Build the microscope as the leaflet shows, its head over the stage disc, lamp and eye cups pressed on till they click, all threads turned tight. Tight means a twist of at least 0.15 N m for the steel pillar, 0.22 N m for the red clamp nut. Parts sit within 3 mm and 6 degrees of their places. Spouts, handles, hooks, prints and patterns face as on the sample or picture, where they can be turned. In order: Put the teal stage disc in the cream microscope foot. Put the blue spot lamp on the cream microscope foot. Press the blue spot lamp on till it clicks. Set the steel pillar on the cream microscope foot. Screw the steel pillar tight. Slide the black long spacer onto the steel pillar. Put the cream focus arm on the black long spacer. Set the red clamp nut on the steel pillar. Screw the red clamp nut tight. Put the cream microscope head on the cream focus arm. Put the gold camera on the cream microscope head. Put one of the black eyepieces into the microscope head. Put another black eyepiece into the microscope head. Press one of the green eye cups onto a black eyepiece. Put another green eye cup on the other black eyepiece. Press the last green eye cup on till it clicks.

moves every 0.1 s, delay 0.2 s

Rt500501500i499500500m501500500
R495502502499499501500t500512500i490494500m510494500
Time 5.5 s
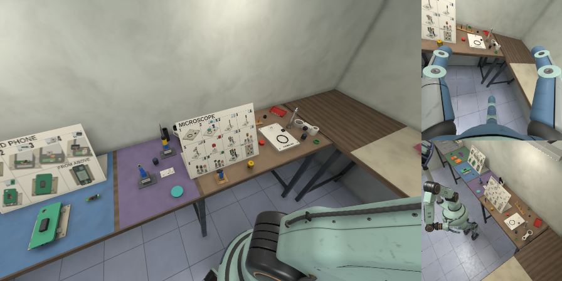C546 R630599284503530595599512494142t500418647i571541647m429541647e575518253

R487505504498499502500
R475509508497497504500t500510499i491495499m509495499
R463513513495495506500t500507499i491495499m509495499
R456516516494493507500t500506500i490495500m510494500
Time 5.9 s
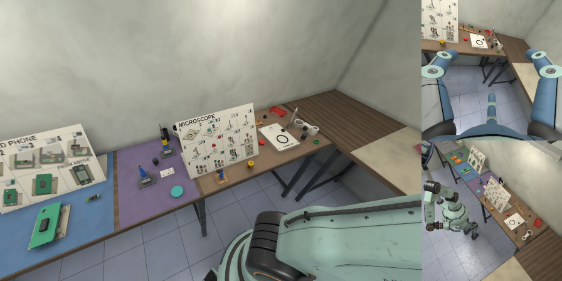C546 R622602287498533594599516496121t500431647i559534647m441534647e573517254

R452518517494492508500t500505500i490494500m510494500
R451519517494490508500t500506500i489494500m511494500
R452518517495488509500t500507500i490494500m510494500
R452517517496486509500t500508500i496497500m504498500
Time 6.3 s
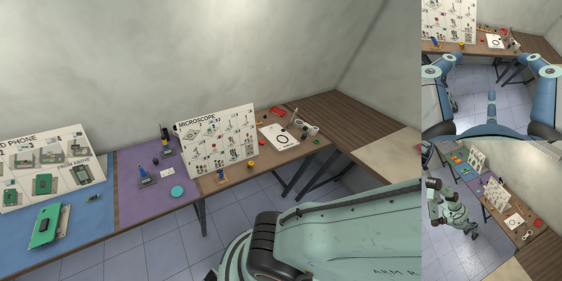C546 R604609293485539591597525505100t500438646i548528647m452528647e567514259

R453517516496485509500t500509500i496497500m504497500
R456515516496483508500t500509500i496498500m504498500
R461512515495482506500t500508500
R465511514495481504500t500512499i481489496m519489496
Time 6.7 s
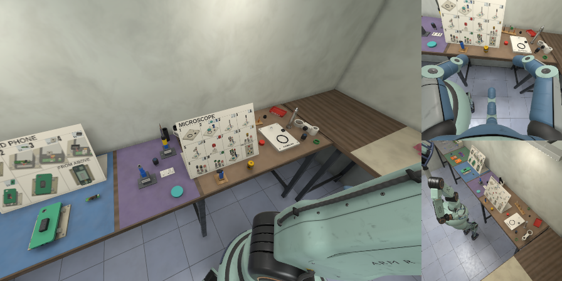C546 R580616301458541581588539526081t500450647i541524647m459524647e569514264

R469509512496481503500t500503500i499499500m501500500
R473507511496482501500
R476506510495482498500
R478505510496482496500
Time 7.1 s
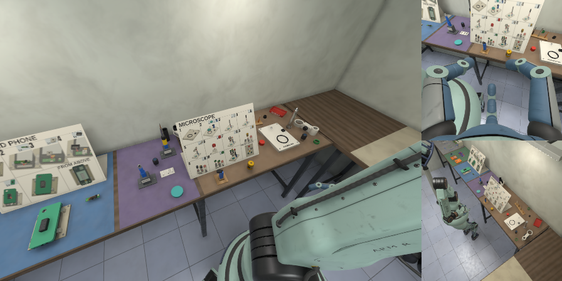C546 R567620306437544563577544546072t500455646i537521646m463522646e570515273

R479503509497481495500
R481503508497482494500m499500500
R483503508497482494500
R484503508498483494500
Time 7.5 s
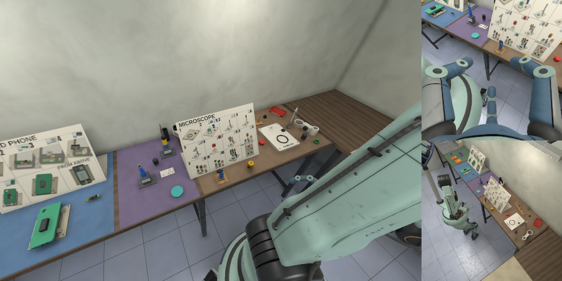C546 R558622309426553541565541564075t500454646i539522647m460523647e563513282

R484502507498483493500
R484502507499483492500
R485502507500483492500
R485502506500483492500
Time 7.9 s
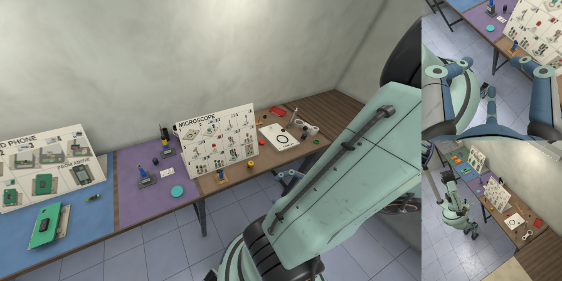C546 R551623311424561522552538576075t500454647i539523647m460523647e554512288

R485501506501483492500
R485501507501483492500
R485501507502483492500
R485501506502483493500
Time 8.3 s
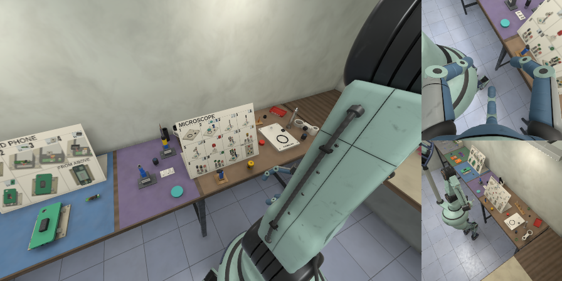C546 R545625313429570503535532588075t500454647i539523647m460523647e544510290

R485501506503483493500
R485502506503483493500
R484502506504483493500
R484502506504483493500
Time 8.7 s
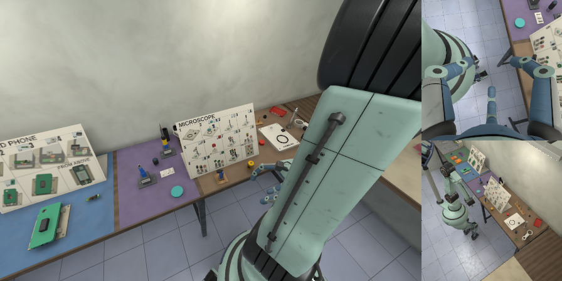C546 R539626315438578488514526596075t500454647i539523647m460523647e536509288

R484502506505483493500
R484503506505483493500
R483503506505483494500
R483503506506483495500
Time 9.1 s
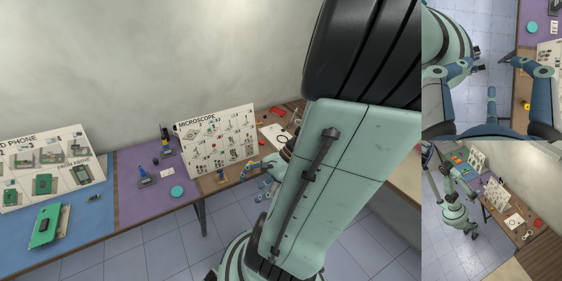C546 R533627318451585479491519598075t500454647i539523647m460523647e530509284

R483504506506483495500
R482504506506483495500
R481504506506483495500
R480505506507483496500
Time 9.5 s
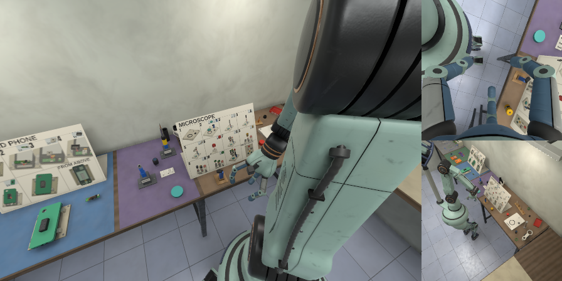C546 R525629320467591475464512593075t500454647i539523647m460523647e526508281

R480505506507483497500
R480506506507483497500
R479507506507482497500
R477508507507482497500
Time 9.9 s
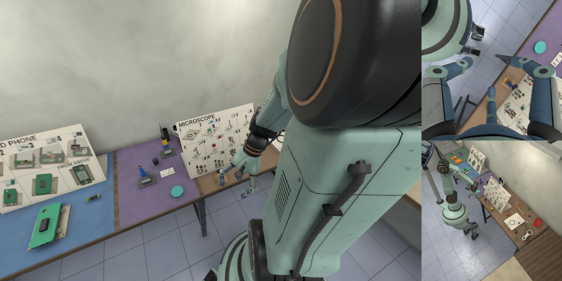C546 R517632323479595477442506581075t500454647i539523647m460523647e525508279

R476508507506483498500
R475509507506483498500
R474510508507482499500
R472512509507482499500
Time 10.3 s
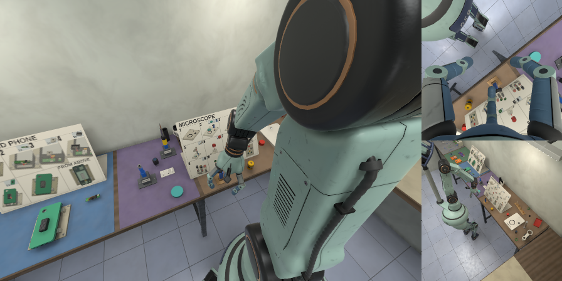C546 R508635326487597481424503565075t500454647i539523647m460523647e524509282

R471514509506483499500
R468516509505482499500
R466517510505482499500
R464520511506482500500
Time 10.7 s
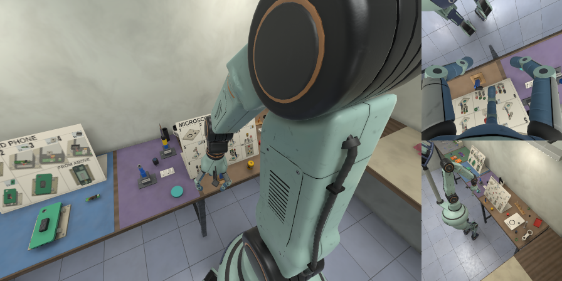C546 R494642331495599488408500539075t500454647i539523647m460523647e519511289

R463522511506482500500
R460524512505481500500
R457525513504481500500
R456527514504482500500
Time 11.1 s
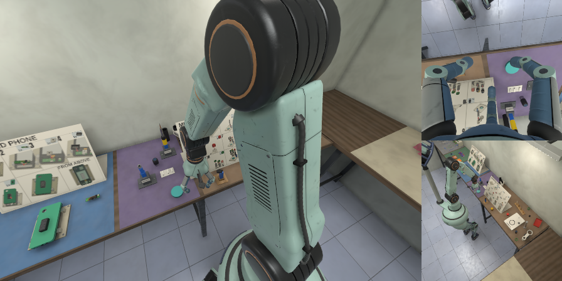C546 R480651336498600494401499516075t500454647i539523647m460523647e508516300

R456527514504483500500
R462528512504486500500
R472529509503490500500
R485526505501494501500
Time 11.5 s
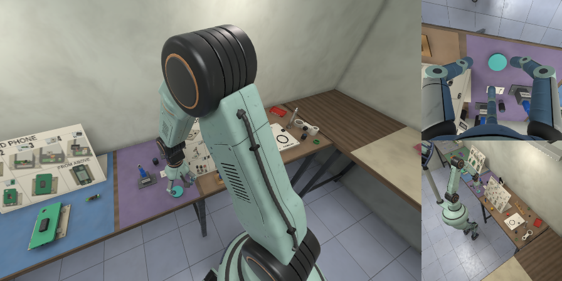C546 R462663342500600499400500491075t500454647i539523647m460523647e493526309

R495520502
R500512501
hold
R500501500
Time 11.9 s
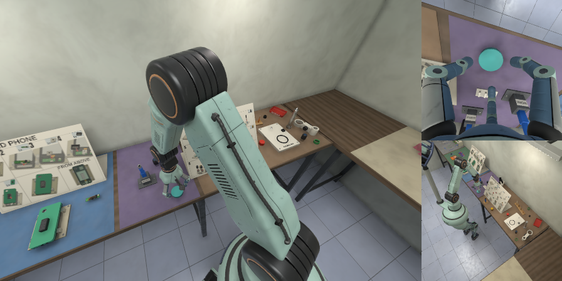C546 R457671343500600499401500485075t500454647i539523647m460523647e487533314

hold
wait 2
R501504499501500499500
R503510498t500504500i497498500m504498500
R503515498t500513498i484491497m516491497
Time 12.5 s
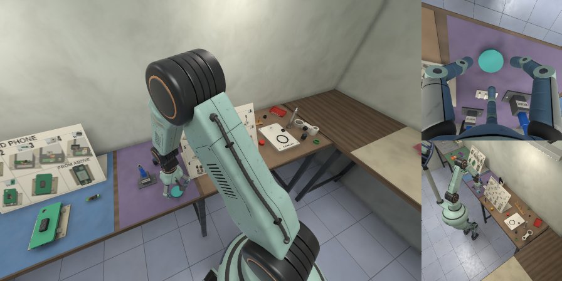C546 R457672343500600500401500486075t500454647i539523647m460523647e487533314

R502517499t500504500i497498500m503498500
R501514500t500517496i480489494m520488494
R500510500t500496501i506503501m495503501
hold
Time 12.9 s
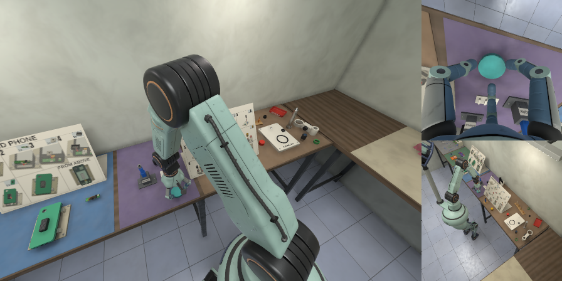C546 R459678343501600500401501485057t500462646i531518646m469518646e484537317

R501503499t500489502i511507503m489507503
Rt500496501i505504501
R500500500t500499500i501501500m498501500
hold
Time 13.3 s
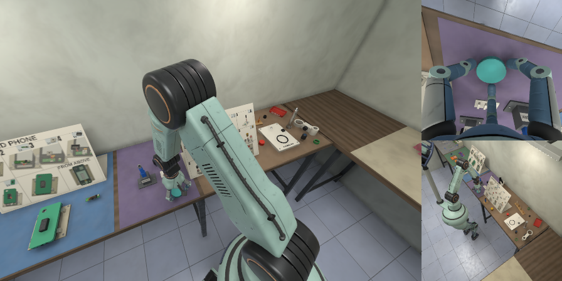C546 R459680343500600500401500485066t500458647i536520647m465520647e483538317

R500501500
R500503500
R499504500
R499504500
R500504500
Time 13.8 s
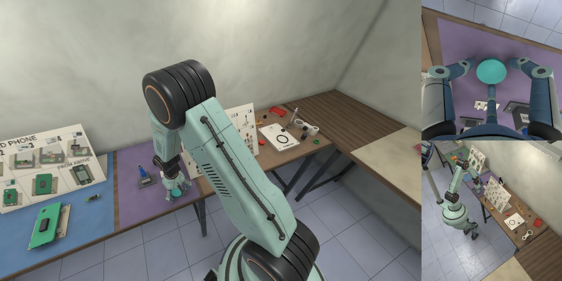C546 R459681343500600500401501485067t500458647i536521646m464521646e483539318

R500500500
hold
hold
hold
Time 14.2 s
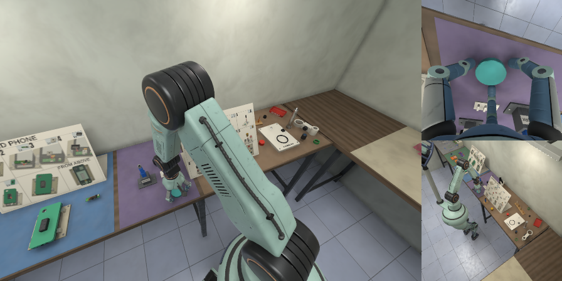C546 R458681343500600500401500485067t500458646i536520646m464521646e483539318

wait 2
R501499501t500505500i496498500m504498500
hold
R500500500500501501500t500505500i496498500m504498500
R500500500t500505500i496498500m504498500
R500500500500500500500t500505500i496498500m504498500
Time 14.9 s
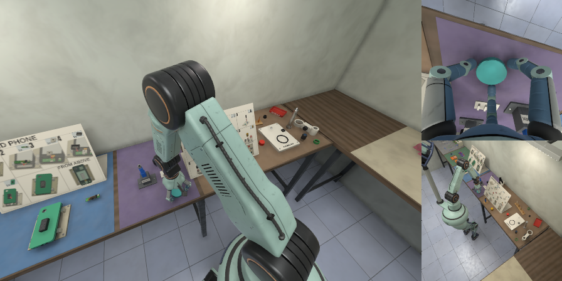C546 R459681343500600500401500486060t500463647i533519646m467519646e483539318

Rt500505500i496498500m504497500
Rt500502499i498499499m502498499
Rt500505498i494496498m507496498
Rt500508498i490493497m511494497
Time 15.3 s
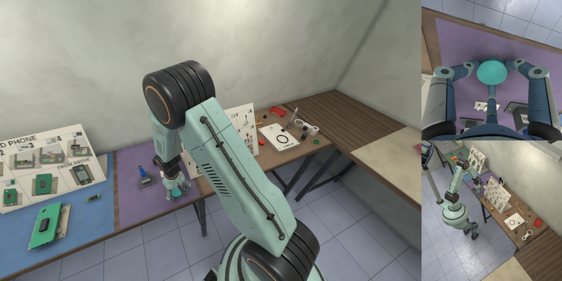C546 R459681343500600500401500486054t500466647i531518646m469518647e483539318

Rt500509498i489493497m511493497
R500498500
R500490500
R502481501501500501500i490494497
R509470504502502502500
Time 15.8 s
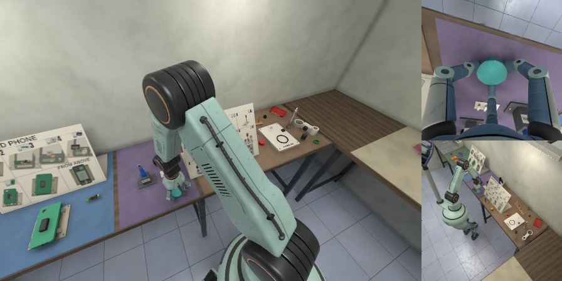C546 R459679343500600500401500486052t500466647i530517646m470517646e484538317

R519462507504505503500
R530461512505508503500
R537463515506510503500
R540465517507511504500
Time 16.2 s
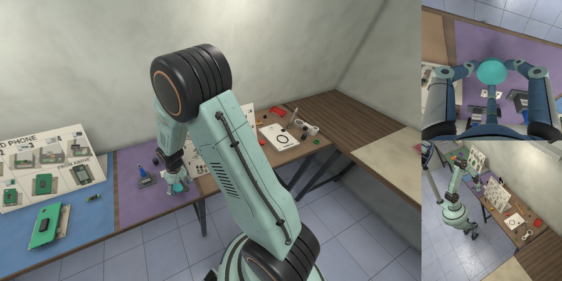C546 R466665346496600506400496493052t500466647i530517646m470517646e495526310

R541466517508511504500
R541466516508512503500
R541465517508512502500
R540466517509512502500
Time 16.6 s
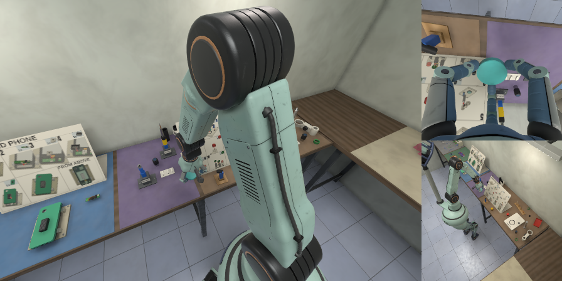C546 R481652352492598517401491506052t500466647i530517646m470517646e511515300

R540466517509512502500
R536470515508511502500
R530475512507509501500
R522482509505507500500
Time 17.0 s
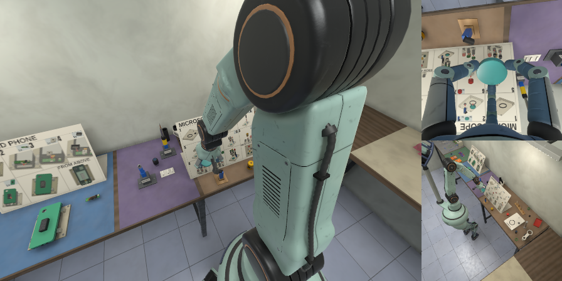C546 R498637359492595530404485522052t500466647i530517646m470517646e521510287

R514488506503505500500
R507494504
hold
hold
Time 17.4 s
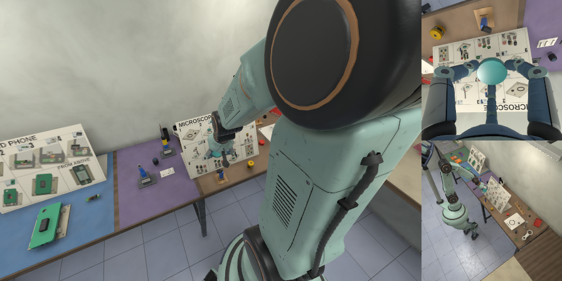C546 R506630363494593537406482530052t500466647i530517646m470517646e524509281

hold
hold
B501496498
B502492495
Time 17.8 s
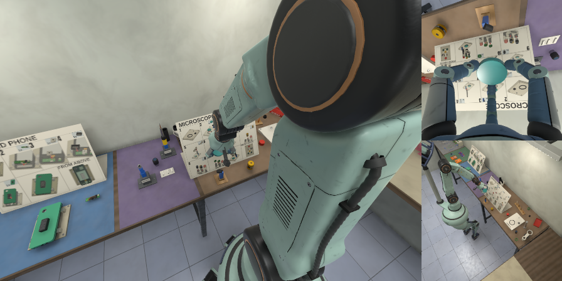C546 R506630363494593537406482530052t500466647i530517646m470517646e524509282

B504488492
B505484489
B506480487
B506478485
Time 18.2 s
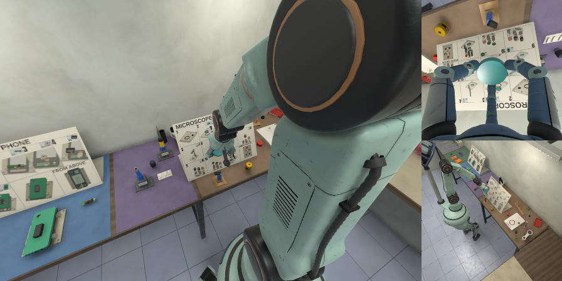C546 R507630363494593537406482530052t500466647i530517646m470517646e523509281

B507475483
B508471480
B509468478
B509466477
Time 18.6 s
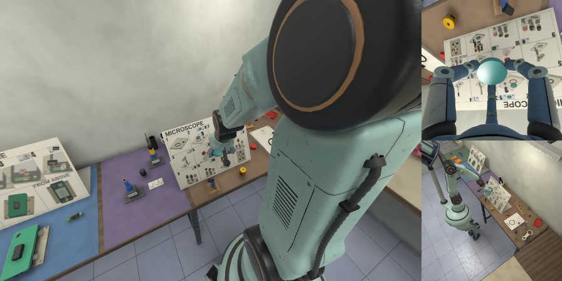C546 R507630363494593537406482530052t500466647i530517646m470517646e523509280

B510465477
B510463476
B510462475
B510461474
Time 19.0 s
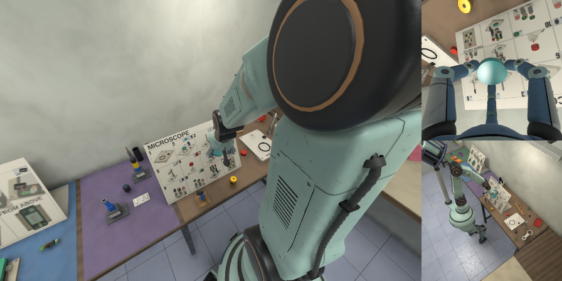C546 R507630363494593537406482530052t500466647i530517646m470517646e523509280

B511461474
B511461474
B511462474
B510463475
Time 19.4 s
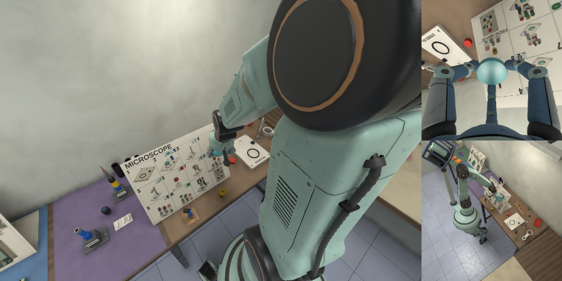C546 R506630363494593537406482530052t500466647i530517646m470517646e524509282

B509464476
B509467477
B509469479
B508471481
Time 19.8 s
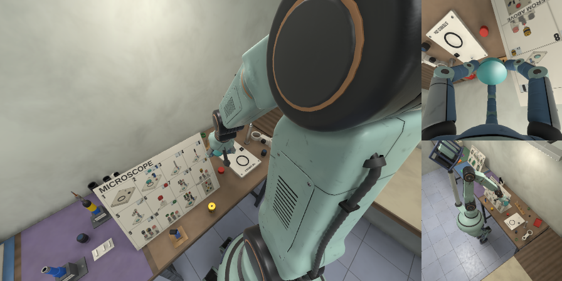C546 R506630363494593537406482530052t500466647i530517646m470517646e523509282

B507474483
B507477484
B506481487
B504484490
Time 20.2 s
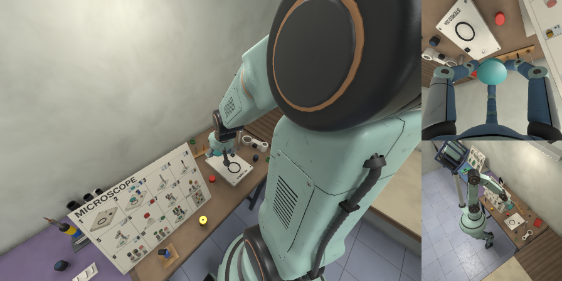C546 R506630363494593537406482530052t500466647i530517646m470517646e523509280

B503488492
B502493495
B501497497
hold
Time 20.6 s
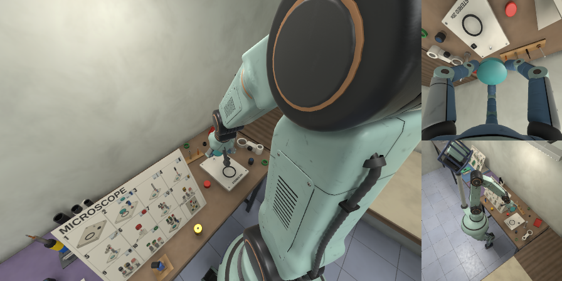C546 R506630363494593537406482530052t500466647i530517646m470517646e523509281

hold
hold
hold
R502505501498502500500
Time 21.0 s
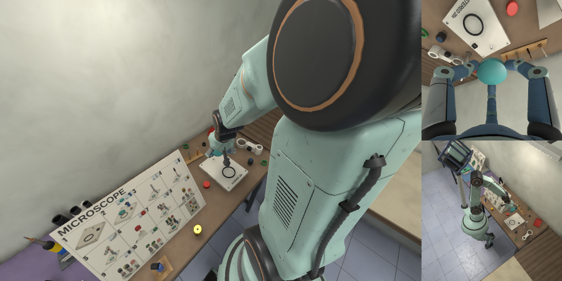C546 R506630363494593537406482530052t500466647i530517646m470517646e524509282

R505512503496504500500
R510522505493507500500
R514529507491509500500
R516534508490511500500
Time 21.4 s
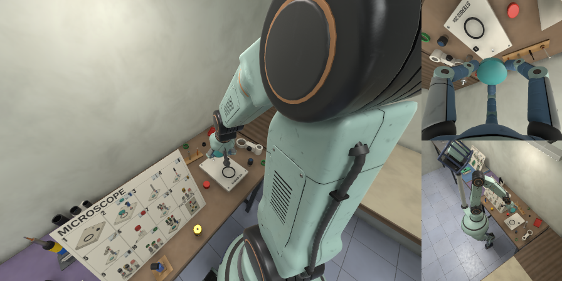C546 R510637364497595530409485539052t500466647i530517646m470517646e522510288

R516535507489512500500
R516535507489512500500
R517536508489512501500
R516534507489511501500
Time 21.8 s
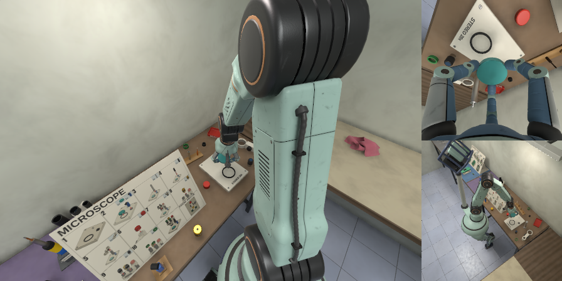C546 R516650366500599516416491554052t500466647i530517646m470517646e520517307

R514532506490510501500
R509529504494507500500
R505527502497504500500
R502520501498502500500
